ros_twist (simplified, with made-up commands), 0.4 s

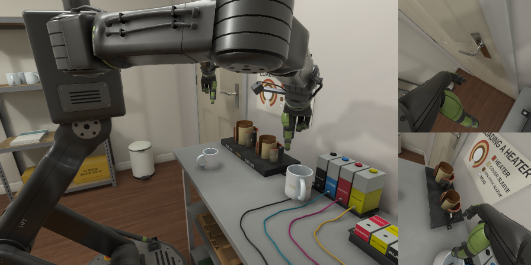R 553 -207 143, 0 0 -100, 67 74 0, 81, tips 15 -1 124, 24 95 125, 6 95 125, -10 40 66, -22 39 60. L 514 285 196, 0 1 -100, -41 -91 -1, 93, tips 15 7 124, 24 -101 125, 6 -101 125, -10 -40 66, -21 -39 59. Base. Camera 100 -707 394, 30 90 -32, 94 -33 -5

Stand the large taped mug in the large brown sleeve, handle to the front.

right_twist: {linear: {x: -0.021, y: -0.098, z: -0.003}, angular: {x: 0.00, y: -0.02, z: 1.32}}
right_gripper: {position: 0.081}
right_thumb: {thumb_x: 0.000, thumb_y: 0.000, thumb_z: 0.000}
right_index: {index_x: 0.000, index_y: 0.000, index_z: 0.000}
right_middle: {middle_x: 0.000, middle_y: 0.000, middle_z: 0.000}
right_ring: {ring_x: 0.000, ring_y: 0.000, ring_z: 0.000}
right_little: {little_x: 0.000, little_y: 0.000, little_z: 0.000}
left_twist: {linear: {x: 0.000, y: -0.001, z: 0.000}, angular: {x: 0.00, y: 0.00, z: 0.00}}
left_gripper: {position: 0.094}
left_thumb: {thumb_x: 0.000, thumb_y: 0.000, thumb_z: 0.000}
left_index: {index_x: 0.000, index_y: 0.000, index_z: 0.000}
left_middle: {middle_x: 0.000, middle_y: 0.000, middle_z: 0.000}
left_ring: {ring_x: 0.000, ring_y: 0.000, ring_z: 0.000}
left_little: {little_x: 0.000, little_y: 0.000, little_z: 0.000}
cmd_vel: {linear: {x: 0.000, y: 0.000}, angular: {z: 0.000}}
